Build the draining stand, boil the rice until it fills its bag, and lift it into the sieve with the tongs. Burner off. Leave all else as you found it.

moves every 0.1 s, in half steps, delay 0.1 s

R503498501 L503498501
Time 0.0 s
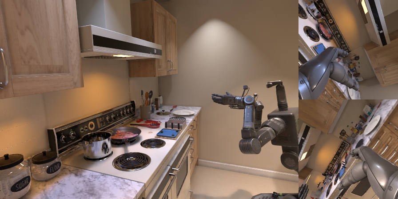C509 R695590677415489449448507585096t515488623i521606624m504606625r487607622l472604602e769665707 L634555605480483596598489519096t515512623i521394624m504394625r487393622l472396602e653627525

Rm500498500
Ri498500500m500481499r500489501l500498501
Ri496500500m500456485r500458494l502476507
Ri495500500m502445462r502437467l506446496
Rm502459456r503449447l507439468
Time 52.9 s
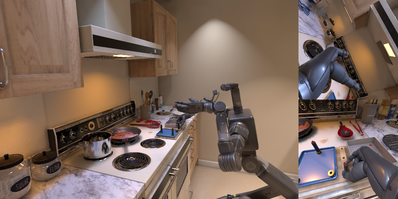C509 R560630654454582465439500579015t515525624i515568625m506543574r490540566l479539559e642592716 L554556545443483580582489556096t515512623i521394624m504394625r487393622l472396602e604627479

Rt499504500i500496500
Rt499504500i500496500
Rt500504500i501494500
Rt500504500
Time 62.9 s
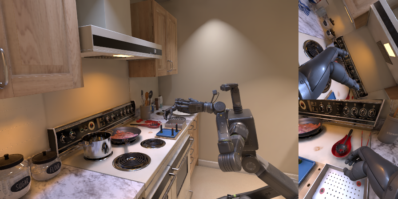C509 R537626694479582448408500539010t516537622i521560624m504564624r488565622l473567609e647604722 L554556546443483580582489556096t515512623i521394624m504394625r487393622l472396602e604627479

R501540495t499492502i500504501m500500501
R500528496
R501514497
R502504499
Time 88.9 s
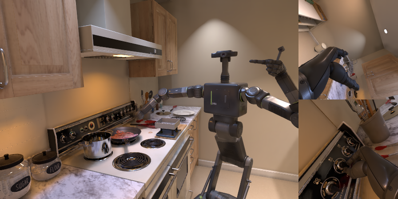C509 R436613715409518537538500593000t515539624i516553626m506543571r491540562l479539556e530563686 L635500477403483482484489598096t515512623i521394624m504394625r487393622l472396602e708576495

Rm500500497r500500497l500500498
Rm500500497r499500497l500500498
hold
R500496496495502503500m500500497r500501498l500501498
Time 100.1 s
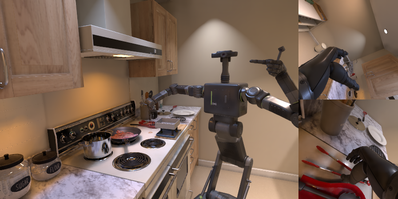C509 R497629715490599503537500593050t515515624i521579626m504579625r488580622l473582609e559555719 L635500477403483482484489598096t515512623i521394624m504394625r487393622l472396602e708576495

hold
hold
R502512499
R505526497503498501500
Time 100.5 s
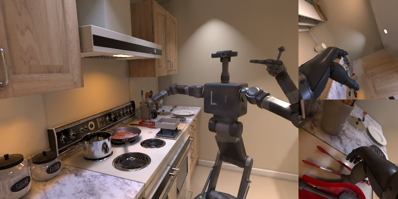C509 R497630715490599503537501593050t515515624i521579626m504579625r488580622l473582609e559555719 L635500477403483482484489598096t515512623i521394624m504394625r487393622l472396602e708576495

R508538498
R510540497
R516534495
R522522494e508506505 Le500502500
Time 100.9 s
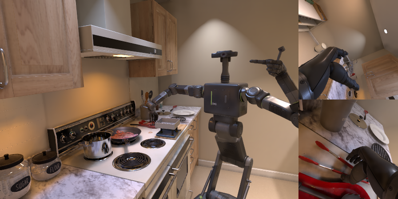C509 R499638715490599504537500593050t515514624i521579626m504579625r488580622l473582609e557555718 L635500477403483482484489598096t515512623i521394624m504394625r487393622l472396602e708576495

R526510493
R525502494
R516500495
R505498497
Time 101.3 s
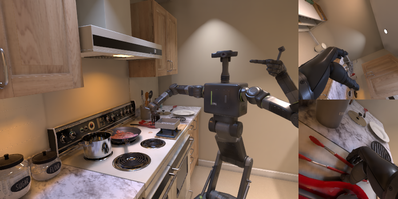C509 R504640714490599504537500593050t516514625i521579626m504579625r488580622l473582609e559555719 L635500477403483482484489598096t515512623i521394624m504394625r487393622l472396602e708576495

R501498497
Rt499500500
hold
Rt499505500i500495500m500495500r500495500l500496500
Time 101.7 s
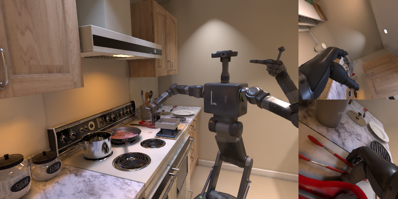C509 R504640714490599504537500593049t515515625i521579626m504579625r488580622l473582609e560555720 L635500477403483482484489598096t515512623i521394624m504394625r487393622l472396602e708576495

Rt500505500
Rt500505500i500494500m500495500r500495500l500496500
Rt500499500i500494500m500495500r500495500l500496500
Ri500494500m500495500r500495500l500495500
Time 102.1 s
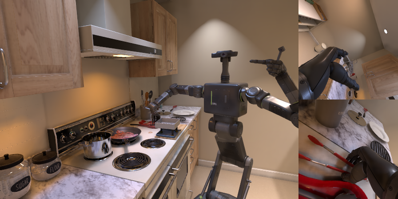C509 R504640714490599504537500593040t515518625i521573626m504574625r488575622l472578609e560555719 L635500476403483482484489598096t515512623i521394624m504394625r487393622l472396602e708576495

Ri500494500m500495500r500495500
Ri500499500m500495500r500495500l500495500
Rm500495500r500495500l500495500
Rm500495500r500495500l500495500
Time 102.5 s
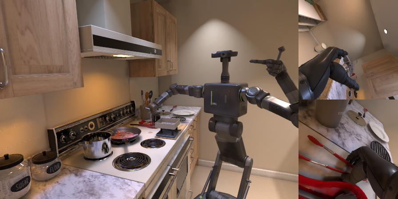C509 R504640714490599504537500593038t515516625i521569626m504568626r488568622l472572609e560555719 L635500477403483482484489598096t515512623i521394624m504394625r487393622l472396602e708576495

Rt501509499i500494499m500498499r500494500l500493500
Rt502526494i499486496m500495497
Rt504540487i499479493m500491496
Rt503539485i499479492m500489496r500494498
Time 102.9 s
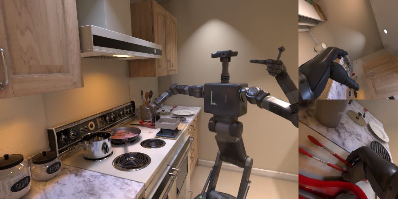C509 R504640714490599504537500593023t516526623i521564625m504564624r488562622l472564609e560555719 L635500477403483482484489598096t515512623i521394624m504394625r487393622l472396602e708576495

Rt502527489i499478492m500490497r500494498l500499500
Rt501518493i499479492m500491498l500495500
Rt500512496i500481494m500492498r500498500l500494500
Ri501483494
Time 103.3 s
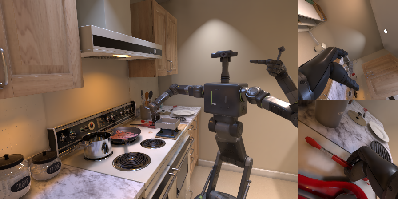C509 R504640714490599504537500593007t515536621i518558624m504558623r488557620l472561609e560555719 L635500477403483482484489598096t515512623i521394624m504394625r487393622l472396602e708576495

Ri501485494m501495498r500499500
Rt501522492i500482493m501492498r500498500l500496500
R499494498t502524490i500481492m501491497
R499480498t502527488i500480491m500490496r500497499
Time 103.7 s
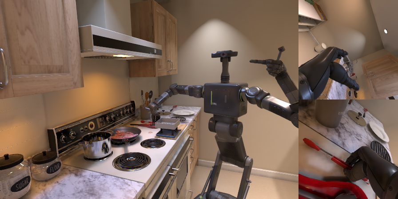C509 R504640714490599504537500593007t515534622i521556624m504556624r487557621l472556609e560555719 L635500477403483482484489598096t515512623i521394624m504394625r487393622l472396602e708576495

R501458497t503530487i500479491m500489496r501497499l501497499
R500428496498500501500i502478491
R494404487495502503500t504533484i502477489m501489495l501498499
R481404465485504509500t504537480i501474486m501488493r500498500e521506508
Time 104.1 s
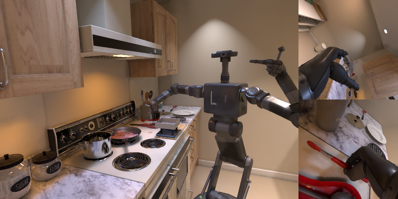C509 R504630713490599503537501593006t515534623i520555625m504554625r488554620l473553609e563555721 L635500477403483482484489598096t515512623i521394624m504394625r487393622l472396602e708576495

R465420439474506518500t504542476i497473485m501487492r500497499e507514503
R454446420465508523500t505544474i497473485m501486492e493512497
R451468415463510525500i498472484r500497499e489512493
R451480415462510526500t504543474
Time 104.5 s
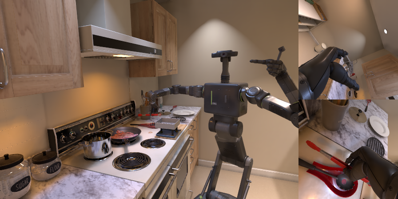C509 R496615700477596485540524589005t516534623i521555625m501553624r488553620l473553608e565556722 L635500477403483482484489598096t515512623i521394624m504394625r487393622l472396602e708576495

R451480415462510526500
R453478414459510525500
R454476416461510524500
R456472417460510522500t503543475m504486491
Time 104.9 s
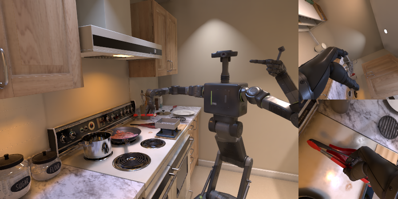C509 R485611682459583462539554575005t516534623i521555625m501553624r488553620l473552608e562558721 L635500477403483482484489598096t515512623i521394624m504394625r487393622l472396602e708576495

R457468418459510520500
R461464421459510520500e491508494
R461460421458510519500e491510494
R465456423457510517500e488508491
